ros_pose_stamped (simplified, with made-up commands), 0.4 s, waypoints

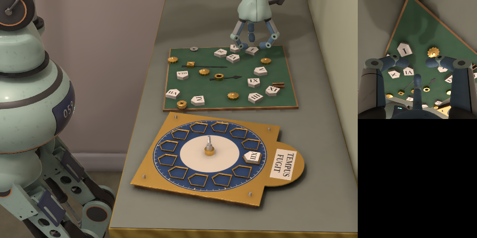R 545 243 49, -1 0 -100, 17 -99 0, 38, tips 0 -27 133, 23 13 133, -24 14 133. Base. Camera 597 -1147 781, -16 80 -57, 99 16 -5
pose: {position: {x: 0.5447, y: 0.2429, z: 0.0495}, orientation: {x: 0.996, y: 0.086, z: -0.007, w: 0.002}}
gripper: {position: 0.0382}
thumb: {thumb_x: 0.0000, thumb_y: -0.0269, thumb_z: 0.1325}
index: {index_x: 0.0232, index_y: 0.0134, index_z: 0.1329}
middle: {middle_x: -0.0238, middle_y: 0.0139, middle_z: 0.1328}
base: {forward: 0.0000, left: 0.0000, turn_left: 0.000}

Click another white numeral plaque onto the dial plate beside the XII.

pose: {position: {x: 0.5431, y: 0.2795, z: 0.0438}, orientation: {x: 0.998, y: 0.070, z: -0.005, w: 0.003}}
gripper: {position: 0.0381}
thumb: {thumb_x: 0.0000, thumb_y: -0.0275, thumb_z: 0.1330}
index: {index_x: 0.0232, index_y: 0.0133, index_z: 0.1329}
middle: {middle_x: -0.0244, middle_y: 0.0140, middle_z: 0.1327}
base: {forward: -0.0007, left: 0.0005, turn_left: -0.001}
